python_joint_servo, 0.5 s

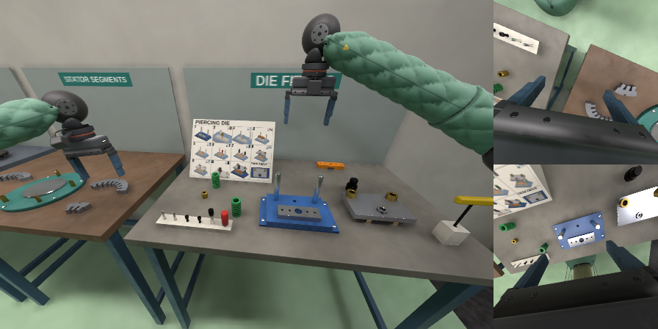R joints 100 33 -67 103 -74 115 -105, 688 -81 345, 0 0 -100, 0 -100 0, 110. L joints 39 94 -22 120 108 -102 42, 524 558 184, -4 -11 -99, -19 98 -10, 110. Torso joints 538. Base. Camera 150 19 474, 86 14 -49, 16 -99 0
right.servo_j([1.746, 0.577, -1.167, 1.801, -1.295, 2.012, -1.825])
right.gripper.move(0.110)
left.servo_j([0.680, 1.637, -0.385, 2.094, 1.881, -1.772, 0.728])
left.gripper.move(0.110)
torso.move(0.538)
base.move(0.000, 0.000, 0.000)

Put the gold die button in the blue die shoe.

right.servo_j([1.744, 0.577, -1.165, 1.802, -1.296, 2.012, -1.824])
left.servo_j([0.890, 1.508, -0.569, 2.150, 1.812, -1.836, 0.796])
torso.move(0.539)
